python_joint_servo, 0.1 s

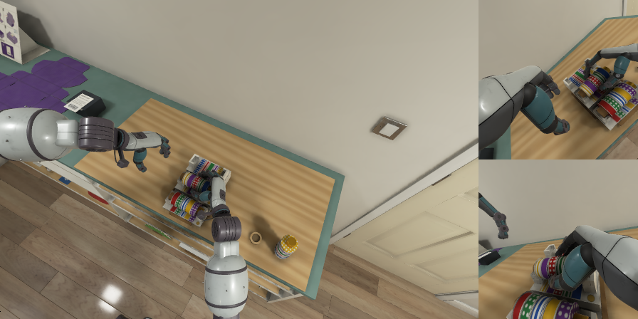R joints 27 17 -21 115 41 -44 36, 657 41 95, 15 82 -56, 97 0 26, 52, tips 22 20 153, 30 93 155, 6 93 155. L joints 91 65 -74 129 55 -70 51, 610 199 213, 0 0 -100, -96 27 0, 74, tips 22 -11 153, 30 -104 155, 5 -105 155. Torso joints 509. Base. Camera 280 -222 944, 55 16 -82, 42 -90 10
right.servo_j([0.474, 0.296, -0.367, 2.000, 0.711, -0.770, 0.634])
right.gripper.move(0.052)
right.move_thumb(0.022, 0.020, 0.153)
right.move_index(0.030, 0.093, 0.155)
right.move_middle(0.006, 0.093, 0.155)
left.servo_j([1.581, 1.126, -1.288, 2.257, 0.965, -1.222, 0.899])
left.gripper.move(0.074)
left.move_thumb(0.022, -0.011, 0.153)
left.move_index(0.030, -0.104, 0.155)
left.move_middle(0.005, -0.105, 0.155)
torso.move(0.509)
base.move(0.000, 0.000, 0.000)

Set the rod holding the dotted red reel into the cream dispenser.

right.servo_j([0.458, 0.303, -0.366, 1.975, 0.772, -0.707, 0.609])
right.gripper.move(0.037)
right.move_thumb(0.023, 0.033, 0.151)
right.move_index(0.029, 0.085, 0.154)
right.move_middle(0.006, 0.088, 0.153)
left.move_thumb(0.022, -0.010, 0.154)
left.move_index(0.030, -0.105, 0.155)
